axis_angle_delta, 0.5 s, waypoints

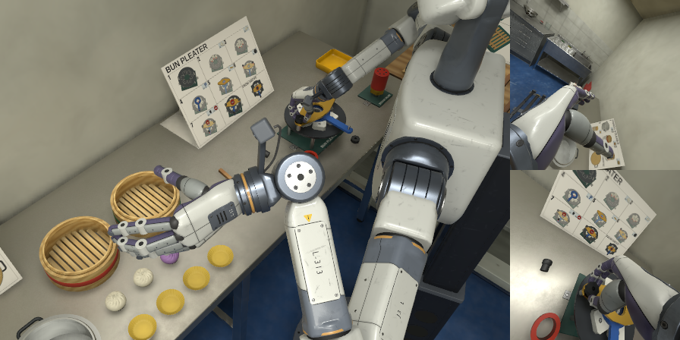R 401 -384 131, 0 1 -100, 89 -45 0, 19, tips 9 29 124, 25 63 125, 6 63 125, -10 42 56, -22 42 51. L 438 475 666, 98 -4 -22, -3 -100 4, 96, tips 15 12 123, 21 -106 124, 4 -106 125, -13 -107 122, -28 -104 102. Base. Camera 158 839 1220, 20 -64 -74, -94 -35 4

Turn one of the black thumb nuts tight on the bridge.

right position: 0.1 -0.1 0.1; rotation: -0.01 0.01 -1.00 26.4; gripper: 0.4; thumb: 1.6 2.8 -1.1; index: -0.3 -1.2 -0.4; middle: 0.0 -1.3 -0.5; ring: 0.0 0.0 0.0; little: 0.0 0.0 0.0
left position: 0.0 -0.1 0.0; rotation: 0.90 0.37 -0.25 0.1
base: 0.0 0.0 0.0
